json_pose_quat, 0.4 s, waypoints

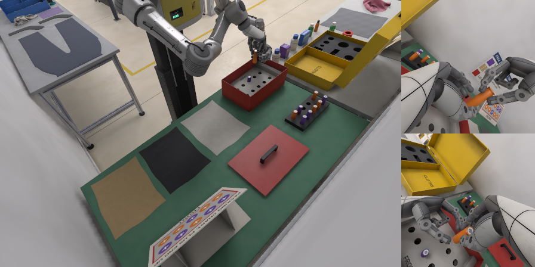R 417 214 1091, -1 0 -100, 90 44 0, 12, tips 16 35 134, 27 62 136, 6 65 135, -11 47 60. L 414 237 1049, 18 -98 0, -98 -18 0, 31, tips 15 -27 134, 26 -74 135, 7 -74 135, -11 -44 71. Base. Camera 1033 -598 1727, -52 33 -79, 65 76 -11
{"right": {"position": [0.417, 0.214, 1.091], "rotation": [0.003, -0.527, -0.850, 0.001], "gripper": 0.012, "thumb": [0.016, 0.035, 0.134], "index": [0.027, 0.062, 0.136], "middle": [0.006, 0.065, 0.135], "ring": [-0.011, 0.047, 0.060]}, "left": {"position": [0.414, 0.237, 1.049], "rotation": [0.452, 0.543, -0.453, 0.544], "gripper": 0.031, "thumb": [0.015, -0.027, 0.134], "index": [0.026, -0.074, 0.135], "middle": [0.007, -0.074, 0.135], "ring": [-0.011, -0.044, 0.071]}, "base": [0.000, 0.000, 0.000]}

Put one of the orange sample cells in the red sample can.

{"right": {"position": [0.414, 0.211, 1.085], "gripper": 0.000, "thumb": [0.017, 0.052, 0.129], "index": [0.024, 0.052, 0.132], "middle": [0.006, 0.058, 0.132]}, "left": {"position": [0.411, 0.281, 1.048], "rotation": [0.450, 0.547, -0.455, 0.539], "thumb": [0.014, -0.027, 0.134], "ring": [-0.011, -0.044, 0.070]}}
